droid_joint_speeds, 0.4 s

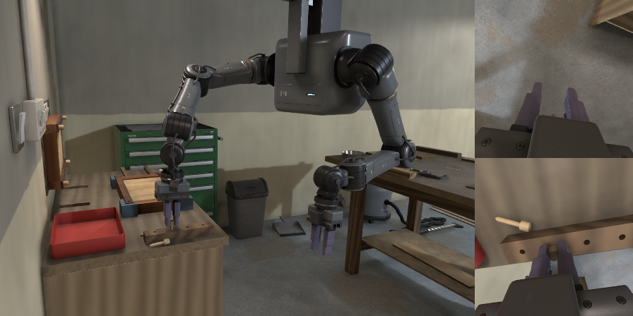R joints 85 -1 -123 56 -58 11 -105, 568 -29 55, 4 1 -100, -98 21 -4, 14. L joints -39 1 6 128 -22 -82 16, 227 260 -8, 11 3 -99, -4 -100 -4, 35. Torso joints 499. Base. Camera 1013 906 458, -58 -79 -20, -81 59 2

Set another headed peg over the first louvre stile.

[0.20, 0.12, 0.10, 0.27, -0.13, 0.00, 0.08, 1.00, 0.00, 0.00, 0.00, 0.00, 0.00, 0.00, 0.00, 0.63, 0.000, 0.000, 0.000, 0.000]
